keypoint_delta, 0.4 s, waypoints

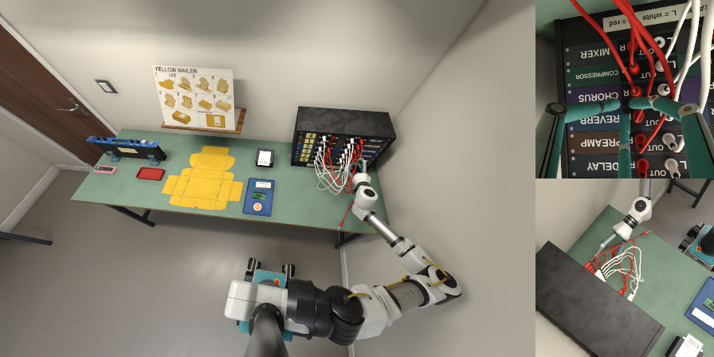R 511 844 601, 23 32 92, -75 -54 38, 15, tips 0 -14 199, 12 7 199, -12 6 199. Base. Camera 1859, 0 86 51, 100 1 0

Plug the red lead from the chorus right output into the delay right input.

R560503483519535469514574464t500500500i500501500m500500500 B500500500
